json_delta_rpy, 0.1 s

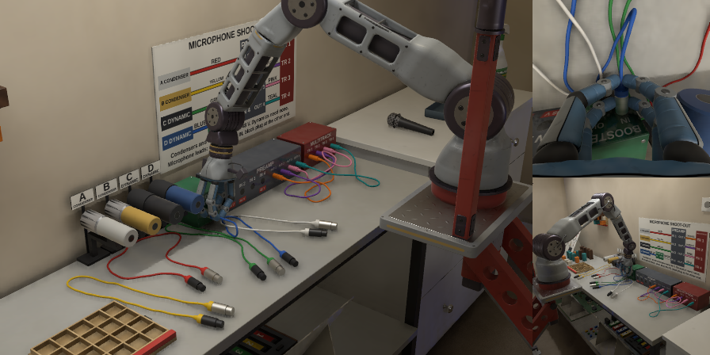R 782 184 48, -3 24 -97, 1 97 24, 1, tips 19 -8 147, 18 9 146, -18 15 146, -18 -15 146. Base. Camera -308 1360 866, 56 -72 -41, -79 -62 0

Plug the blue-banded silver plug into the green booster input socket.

{"arm": {"position": {"x": -1.6, "y": -0.2, "z": 0.2}, "grip": 0.00}}
